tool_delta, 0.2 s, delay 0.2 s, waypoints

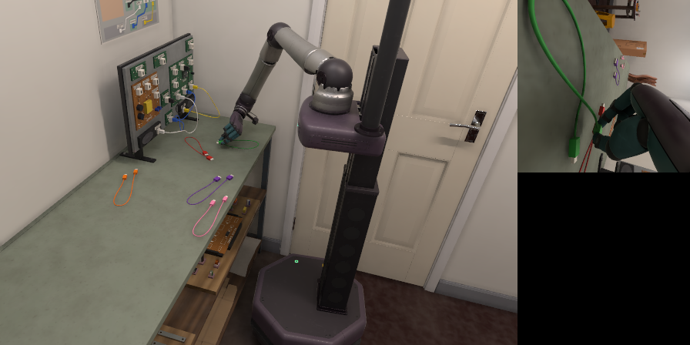R -106 783 1485, -72 62 -31, 37 -2 -93, 2, tips 14 34 124, 16 58 126, 6 43 69, -10 40 61, -21 40 55. Base. Camera 1667, 4 53 85, 100 -7 0

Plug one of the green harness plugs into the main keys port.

R495498495500501500498t501511497i501490497m500501498r500501498l500501498 B500500500
